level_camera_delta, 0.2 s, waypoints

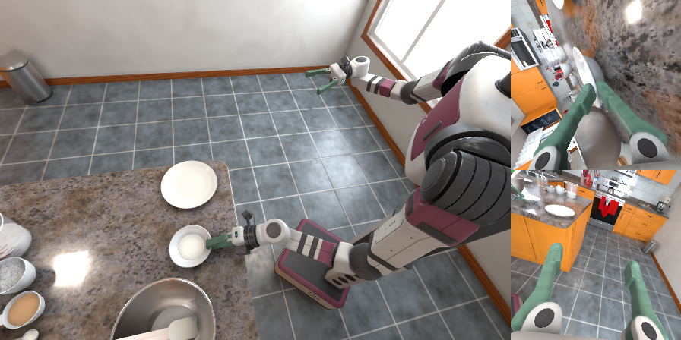R 299 579 840, -93 24 -29, -30 -2 95, 100. L -71 721 195, -89 44 -6, 44 90 3, 2. Camera 761, 7 83 55, 100 -9 0

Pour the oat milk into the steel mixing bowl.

R500499499 L501484501499500510498
